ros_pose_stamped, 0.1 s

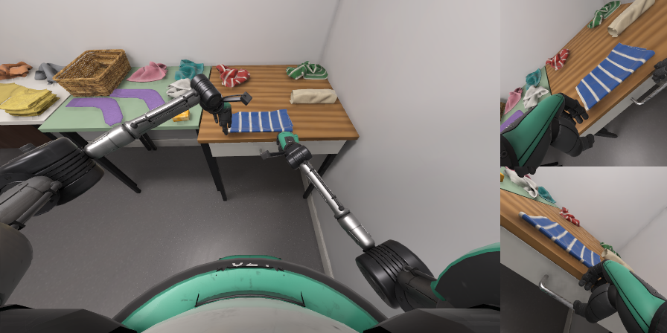R 588 -131 794, 36 1 -93, 93 3 36, 28, tips 15 25 124, 21 68 126, 4 68 125, -13 69 122, -28 70 109. L 588 89 906, -8 0 -100, -99 8 8, 29, tips 15 -25 124, 21 -69 125, 4 -68 125, -13 -69 121, -28 -71 109. Base. Head 0 52. Camera 103 0 1349, 57 0 -82, 0 -100 0
right_pose: {position: {x: 0.5876, y: -0.1311, z: 0.7935}, orientation: {x: 0.684, y: 0.706, z: 0.132, w: 0.126}}
right_gripper: {position: 0.0279}
right_thumb: {thumb_x: 0.0150, thumb_y: 0.0253, thumb_z: 0.1241}
right_index: {index_x: 0.0207, index_y: 0.0682, index_z: 0.1257}
right_middle: {middle_x: 0.0039, middle_y: 0.0681, middle_z: 0.1253}
right_ring: {ring_x: -0.0126, ring_y: 0.0687, ring_z: 0.1217}
right_little: {little_x: -0.0276, little_y: 0.0705, little_z: 0.1095}
left_pose: {position: {x: 0.5884, y: 0.0887, z: 0.9062}, orientation: {x: 0.679, y: -0.733, z: -0.028, w: 0.032}}
left_gripper: {position: 0.0285}
left_thumb: {thumb_x: 0.0153, thumb_y: -0.0249, thumb_z: 0.1242}
left_index: {index_x: 0.0212, index_y: -0.0686, index_z: 0.1253}
left_middle: {middle_x: 0.0042, middle_y: -0.0683, middle_z: 0.1250}
left_ring: {ring_x: -0.0129, ring_y: -0.0691, ring_z: 0.1211}
left_little: {little_x: -0.0276, little_y: -0.0710, little_z: 0.1095}
base: {forward: 0.0000, left: 0.0000, turn_left: 0.000}
head: {pan: -0.001, tilt: 0.899}

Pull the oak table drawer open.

right_pose: {position: {x: 0.5888, y: -0.1274, z: 0.7720}, orientation: {x: 0.681, y: 0.703, z: 0.147, w: 0.142}}
right_gripper: {position: 0.0276}
right_thumb: {thumb_x: 0.0150, thumb_y: 0.0255, thumb_z: 0.1241}
right_index: {index_x: 0.0207, index_y: 0.0680, index_z: 0.1256}
right_middle: {middle_x: 0.0036, middle_y: 0.0690, middle_z: 0.1254}
right_ring: {ring_x: -0.0126, ring_y: 0.0685, ring_z: 0.1221}
right_little: {little_x: -0.0277, little_y: 0.0706, little_z: 0.1095}
left_pose: {position: {x: 0.5886, y: 0.0887, z: 0.9059}, orientation: {x: 0.679, y: -0.733, z: -0.028, w: 0.032}}
left_gripper: {position: 0.0284}
left_thumb: {thumb_x: 0.0153, thumb_y: -0.0250, thumb_z: 0.1242}
left_index: {index_x: 0.0212, index_y: -0.0685, index_z: 0.1253}
left_middle: {middle_x: 0.0043, middle_y: -0.0683, middle_z: 0.1250}
left_ring: {ring_x: -0.0129, ring_y: -0.0692, ring_z: 0.1211}
left_little: {little_x: -0.0278, little_y: -0.0706, little_z: 0.1093}
base: {forward: -0.0001, left: 0.0000, turn_left: 0.000}
